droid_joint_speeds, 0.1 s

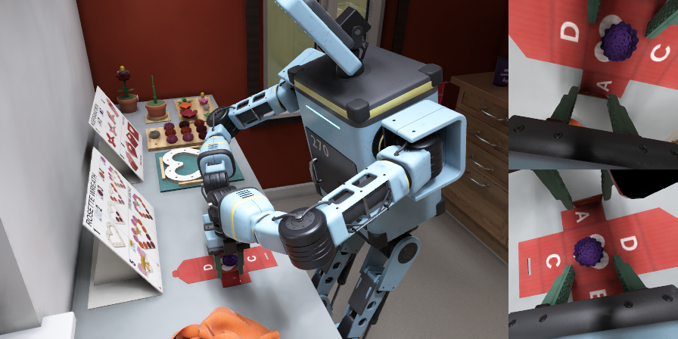R joints 71 39 -86 109 67 -47 -15, 402 -44 17, 8 57 -81, 99 -14 0, 62. L joints 91 17 -99 95 71 -87 -17, 429 59 41, 3 15 -99, -99 15 -1, 48. Torso joints 482. Base. Camera 702 914 860, -33 -81 -49, -92 39 -2

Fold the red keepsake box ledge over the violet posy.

[0.00, 0.00, 0.00, 0.00, -0.01, 0.00, 0.01, 0.44, -0.18, 0.14, 0.11, 0.01, -0.02, 0.35, -0.14, 0.59, 0.000, 0.000, 0.000, 0.00]
